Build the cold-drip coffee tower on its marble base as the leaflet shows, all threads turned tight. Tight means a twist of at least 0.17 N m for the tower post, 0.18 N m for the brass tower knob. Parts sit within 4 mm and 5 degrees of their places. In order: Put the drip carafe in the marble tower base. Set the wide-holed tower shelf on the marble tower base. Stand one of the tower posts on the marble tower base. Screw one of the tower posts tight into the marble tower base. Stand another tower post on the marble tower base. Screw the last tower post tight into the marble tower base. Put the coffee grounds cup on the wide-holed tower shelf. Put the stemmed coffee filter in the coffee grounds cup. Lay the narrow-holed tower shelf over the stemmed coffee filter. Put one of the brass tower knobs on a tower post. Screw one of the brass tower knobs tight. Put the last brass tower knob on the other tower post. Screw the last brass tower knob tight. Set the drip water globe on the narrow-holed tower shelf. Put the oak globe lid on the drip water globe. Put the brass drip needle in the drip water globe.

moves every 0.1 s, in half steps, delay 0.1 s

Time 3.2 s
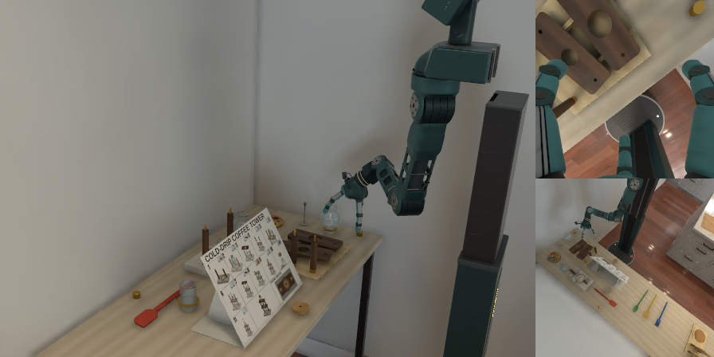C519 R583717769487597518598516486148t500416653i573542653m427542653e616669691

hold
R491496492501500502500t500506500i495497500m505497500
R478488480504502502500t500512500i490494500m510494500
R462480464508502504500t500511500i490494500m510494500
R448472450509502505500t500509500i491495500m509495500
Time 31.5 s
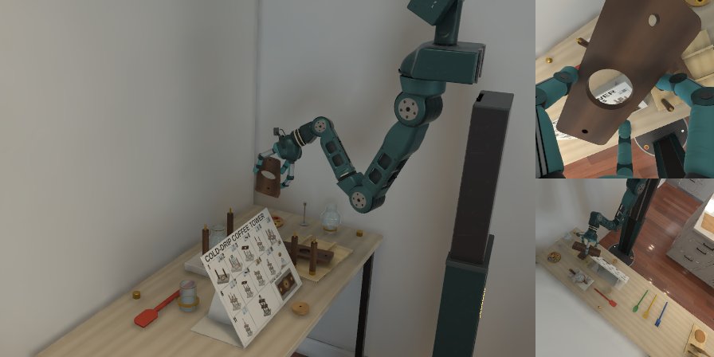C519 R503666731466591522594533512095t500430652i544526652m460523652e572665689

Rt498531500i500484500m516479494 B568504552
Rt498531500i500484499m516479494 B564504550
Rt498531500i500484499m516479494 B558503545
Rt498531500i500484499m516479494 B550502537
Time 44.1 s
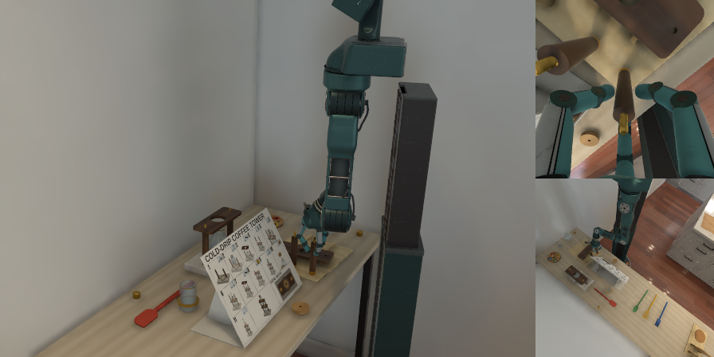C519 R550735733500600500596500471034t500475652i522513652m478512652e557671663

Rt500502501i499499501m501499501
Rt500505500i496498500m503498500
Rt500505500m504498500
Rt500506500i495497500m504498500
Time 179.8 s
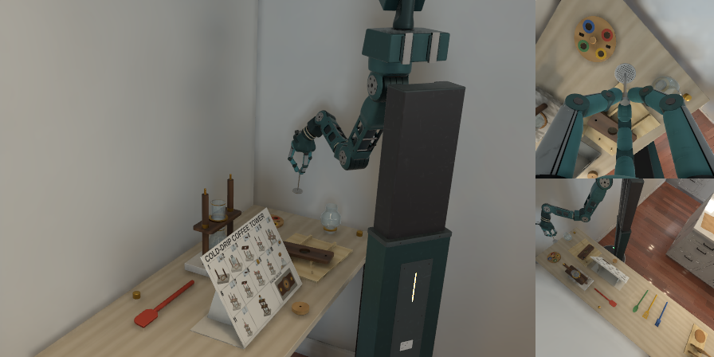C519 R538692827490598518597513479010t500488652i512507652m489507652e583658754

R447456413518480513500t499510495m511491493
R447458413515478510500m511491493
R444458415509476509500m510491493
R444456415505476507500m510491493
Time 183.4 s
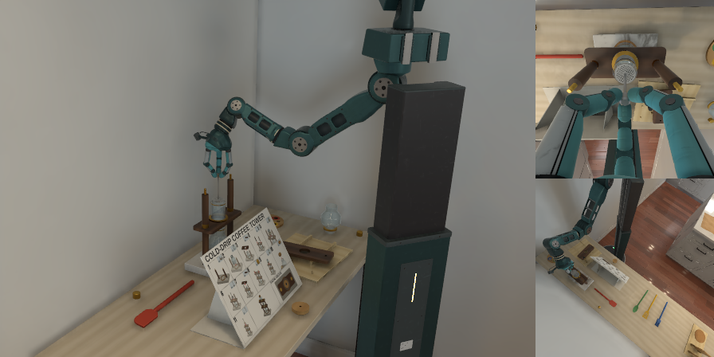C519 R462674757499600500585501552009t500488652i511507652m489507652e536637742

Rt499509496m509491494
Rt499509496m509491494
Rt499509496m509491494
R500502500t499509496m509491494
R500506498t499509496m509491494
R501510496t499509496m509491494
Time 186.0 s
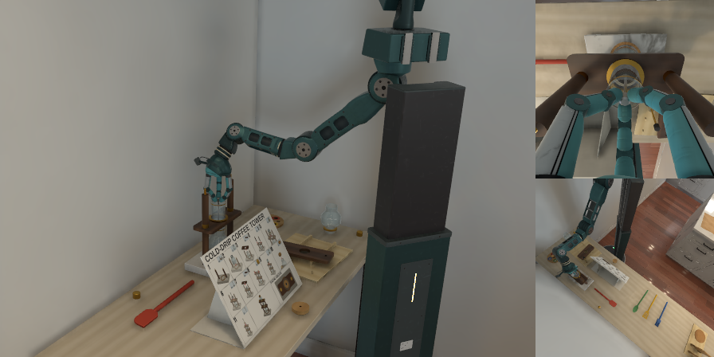C519 R463698756499600499585501552009t500488653i511507652m489507652e539641741

Rt499508496m509491495
Rt499508496m509491495
Rt499509496i494497497m509491494
R500502500t500505498i497498499m505495497
Rt500501500i499500500m500499500
Rt500499500i501500500m499500500
Rt500498500i501501500m499501500
Rt500498499i502501499m498501499
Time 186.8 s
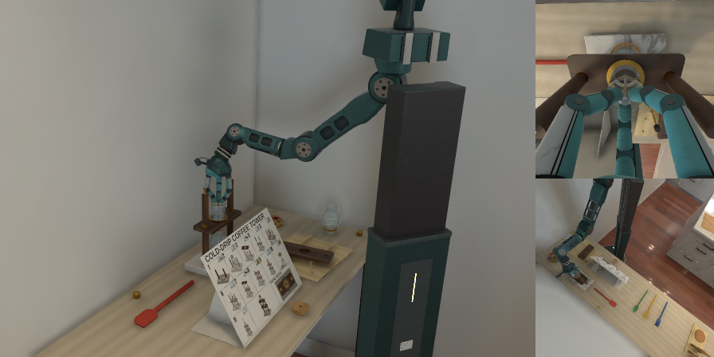C519 R463698756498600500585502552013t500486653i513507653m487507653e539641741

Rt500497500i502501500m498501500
Rt500494500i505503500m496503500
Rt500495500i503502500
hold
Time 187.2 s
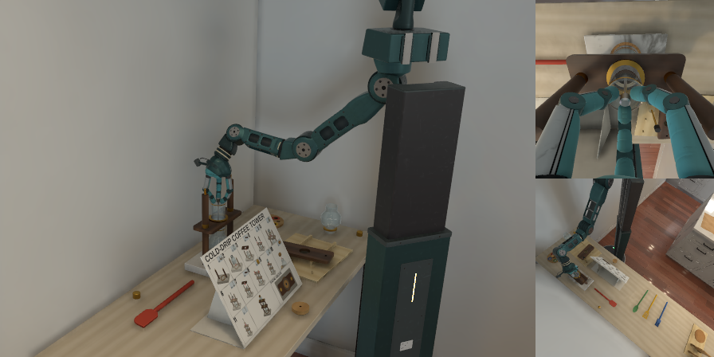C519 R462698756499600500585501552022t500481653i516510652m484509653e539642740

Rt500499500
R500488500t500496500i504502500m496502500
R500468500t500490500i509505501m492505500
R501450506501496504500t500486500i513508501m487507500
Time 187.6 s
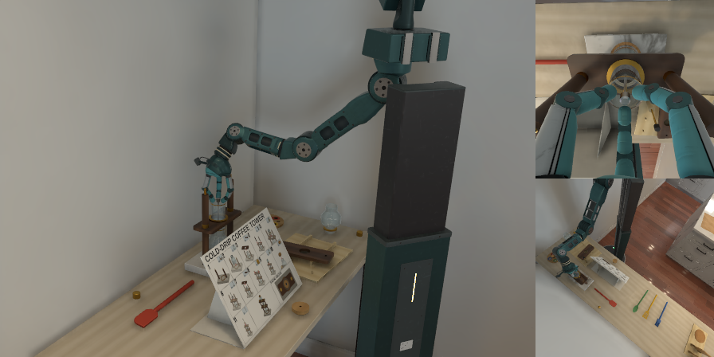C519 R462695756498600500585502552031t500476653i520512652m480512653e539642741

R503442521504492511500t500483500i515509500m485509500
R509450536508484515500t500483500i516509500m484509500
R519468549509478520500t500483500i516509500m484509500
R536486554513476520500t500483500i516509500m484509500
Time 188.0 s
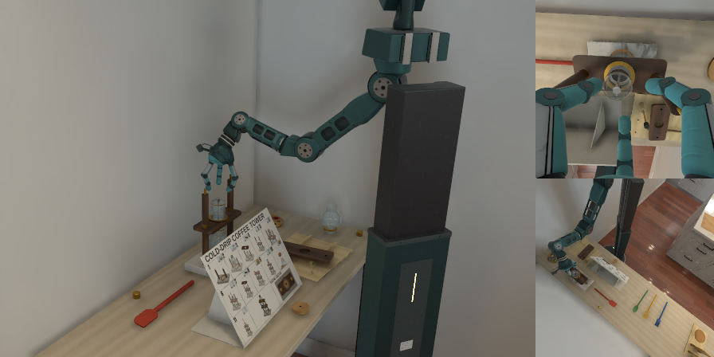C519 R464685763488599504579507561073t500454653i538522653m462522653e543643743

R558502556515478521500t500482500i516509500m484509500
R578514548514480516500t500482499i516509499m484509499
R595522539513484510500t500482499i516509499m484509499
R601526528511490506500t500486499i513508499m487508499
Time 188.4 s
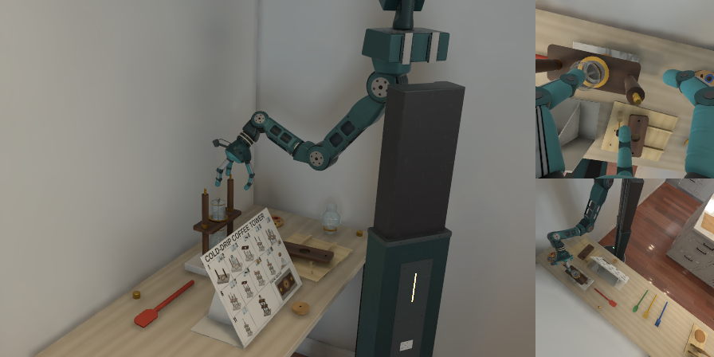C519 R478687773475596511569510572118t500432652i558533653m442533653e557653744

R604530522510494502500t500492500
R602532520508496499500m496502500
R600536519506496499500
R598540519507494497500
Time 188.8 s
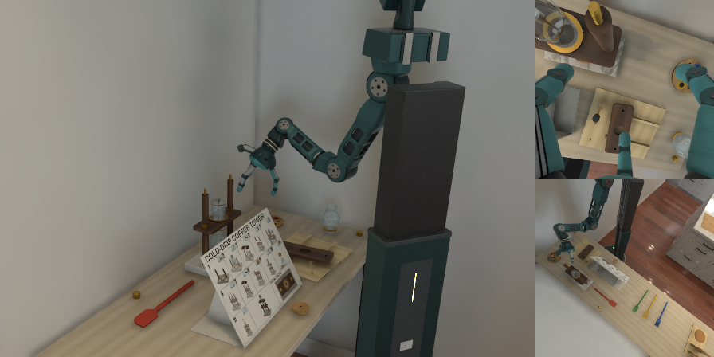C519 R500693778473595516565506575136t500423652i566538652m434538652e573661739

R598544519509492495500
R595550517507492493500
R589558512506490489500
R585566503502486484500
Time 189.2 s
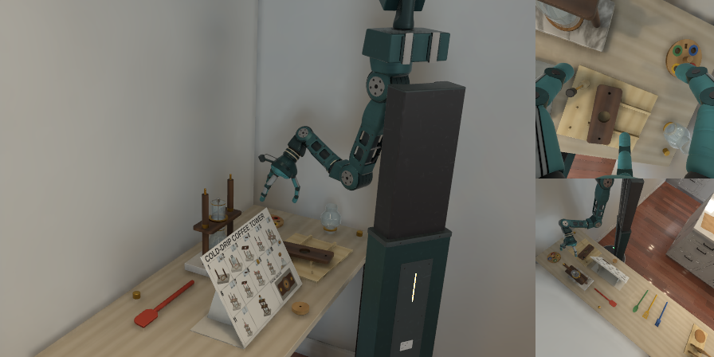C519 R519704781475595519561500579136t500423652i566538652m434538652e583665734

R578574492497484481500
R569578482493482481500
R563582473489482480500
R556582468487482480500
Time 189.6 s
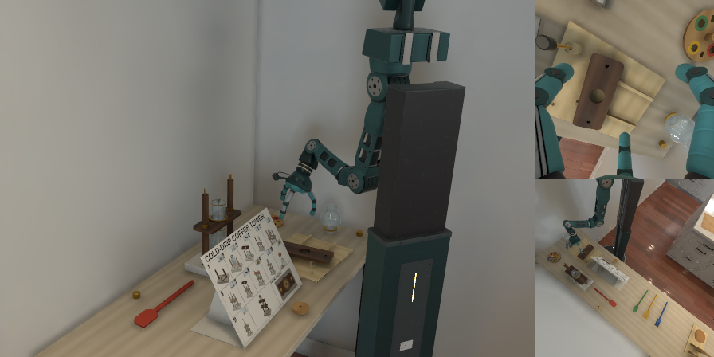C519 R534720778486598512550496587136t500423652i566538652m434538652e588666731

R550584465485484479500
R541578470487486482500
R530570476490488486500
R519558483493492491500
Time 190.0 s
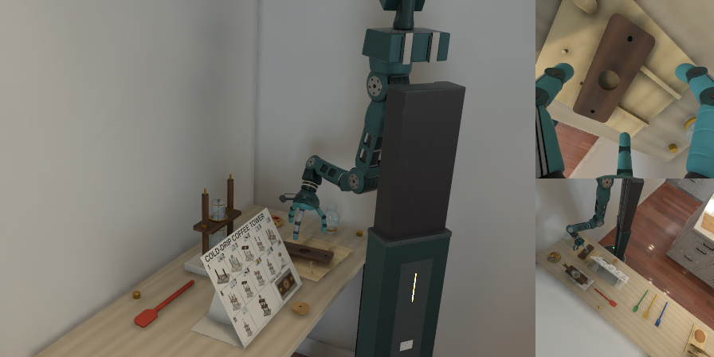C519 R544736771497600502540499592136t500423652i566538652m434538652e587666731

R510544489495496495500
R505528497
R502512500
hold
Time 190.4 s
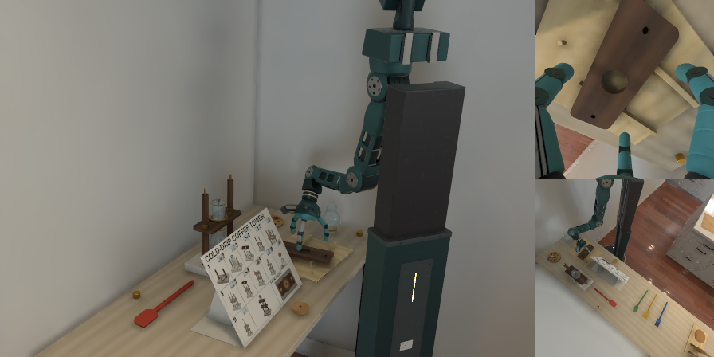C519 R545743770499600500538500592136t500423652i566538652m434538652e586666733

hold
R502516498500502500500
R504532499500504498500
R504538501500504498500
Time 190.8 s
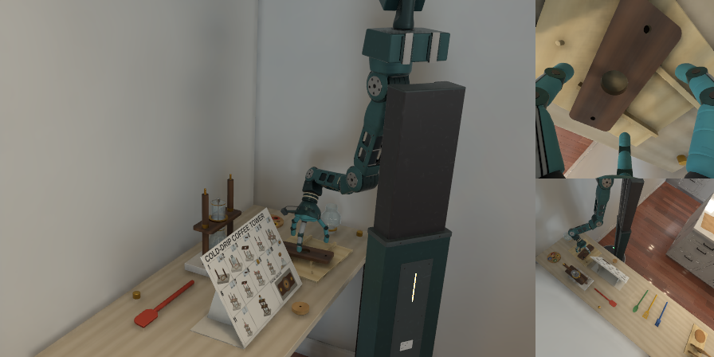C519 R546746769500600500540500592136t500423652i566538652m434538652e586666734

R502534502
R500528502
R500522500
R500512498
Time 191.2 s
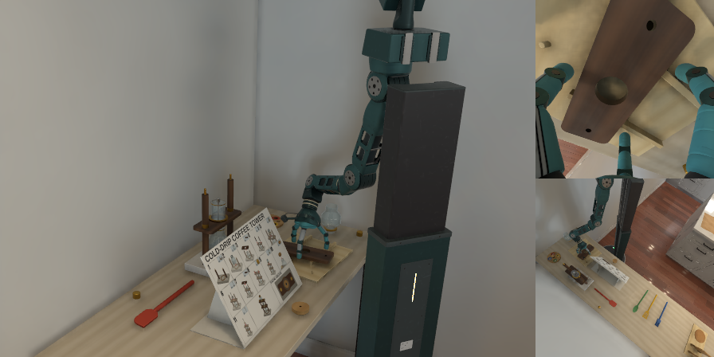C519 R546752770500600500540500591136t500423652i566538652m434538652e585665736

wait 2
Rt500504500i497498500m503498500
Rt500506500i495497500m505497500
Ri495497500
Rt500503500i495497500m505497500
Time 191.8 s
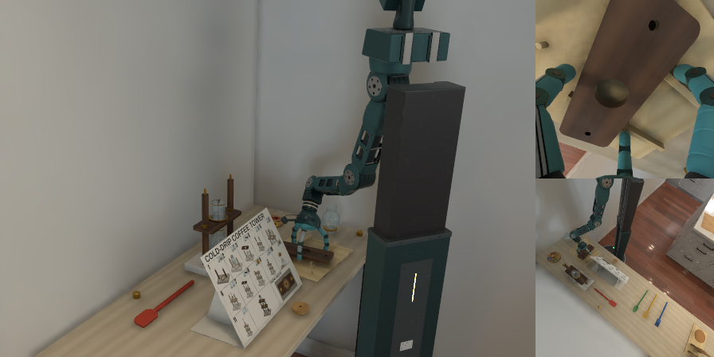C519 R546753770500600500540500592128t500428652i562536652m437536652e584665736

Ri495497500m505497500
Rt500502500i495497500m505497500
Rt500503500i495497500m505497500
Rt500503500i495497500m505497500
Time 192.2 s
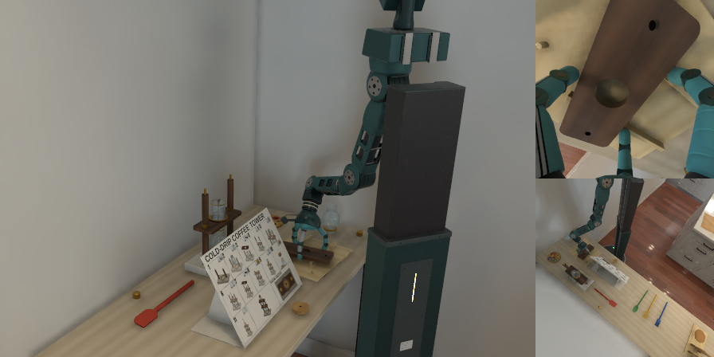C519 R546753770500600500540500591117t500431652i556533652m443533652e585665736

Rt500504500i495497500m505497500
Rt500499500i495497500m505497500
Ri495497500m501499500
Ri499499500
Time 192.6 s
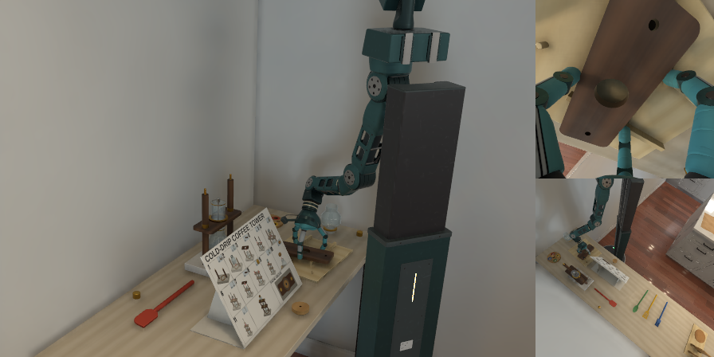C519 R546753770500600500540500591109t500431652i551529652m448530652e585665736

Rt500513500i490494500m511494500
Rt500523500i480488498m523487498
Rt500529499i471483495m531482495
Rt500529498i473484495m526485495
Rt500529499i480487496m522487496
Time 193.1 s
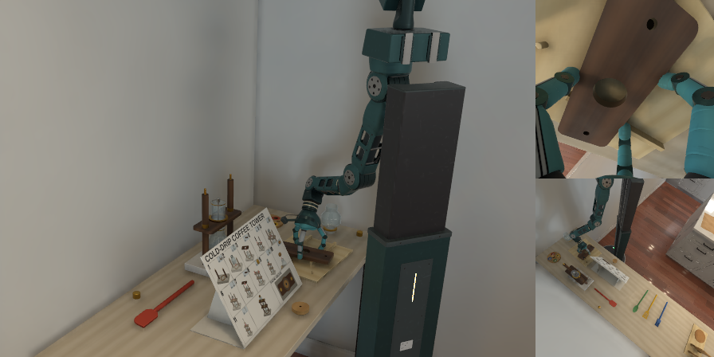C519 R546753770500600500540500591095t500431652i542524652m458525652e585665736

R500500500i483488497m515489497
Ri485488497m514489497
R500496500i485487497m514488497
R502480500i486486497m513487497
R504458499500502502500i486485497m513486497
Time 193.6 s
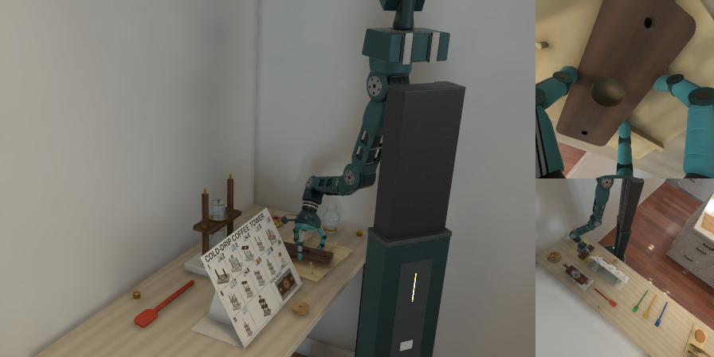C519 R546752770500600500540500592093t500430652i541524652m459523652e585665735

R508438501503510505500i487484496m512485496
R514426504507520507500i487483496m512484496
R515430508509528509500i487482496m512484496
R514438512510534512500i488482496m511483496
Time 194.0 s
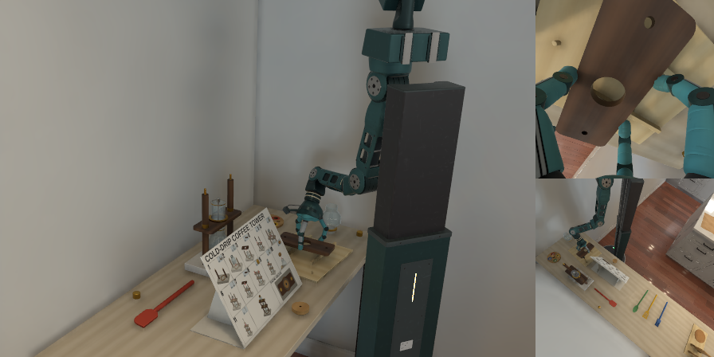C519 R548739770497600503549499587093t500430652i541524652m459523652e591667727

R513446518510536512500i489482496m510483496
R513448518510536514500i489482497m510483497
R511450520510536514500i490481497m509483497
R513448520510536514500i491481497m509482497
